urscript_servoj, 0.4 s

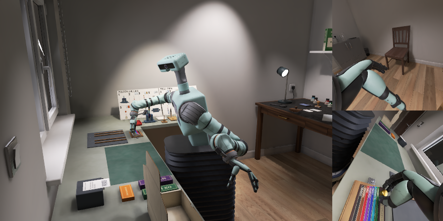R joints 8 82 -6 107 130 -72 -41, 409 -369 42, 0 -1 -100, 31 95 0, 20, tips 12 24 104, 20 56 105, 5 56 105. L joints -40 7 76 138 54 -118 147, -49 627 116, 23 52 -82, 91 -42 -2, 81, tips 13 10 103, 18 -89 104, 3 -90 105. Torso joints 172. Base. Camera 316 1463 649, -9 -97 -24, -100 9 -2
servoj([0.1479, 1.4241, -0.1081, 1.8731, 2.2719, -1.2606, -0.7190]) # right
rq_move(192) # right
set_thumb([0.012, 0.024, 0.104]) # right
set_index([0.020, 0.056, 0.105]) # right
set_middle([0.005, 0.056, 0.105]) # right
servoj([-0.6993, 0.1184, 1.3292, 2.4071, 0.9423, -2.0517, 2.5631]) # left
rq_move(0) # left
set_thumb([0.013, 0.010, 0.103]) # left
set_index([0.018, -0.089, 0.104]) # left
set_middle([0.003, -0.090, 0.105]) # left
set_torso([0.172])
set_base([0.000, 0.000, 0.0000])

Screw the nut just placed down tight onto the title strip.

servoj([0.5368, 1.3249, -0.3822, 1.6585, 2.5929, -1.9105, -1.0513]) # right
rq_move(189) # right
set_thumb([0.012, 0.023, 0.104]) # right
set_index([0.020, 0.057, 0.105]) # right
servoj([-0.7011, 0.1173, 1.3316, 2.4075, 0.9446, -2.0491, 2.5615]) # left
set_middle([0.003, -0.089, 0.105]) # left
set_base([0.000, 0.000, 0.0001])
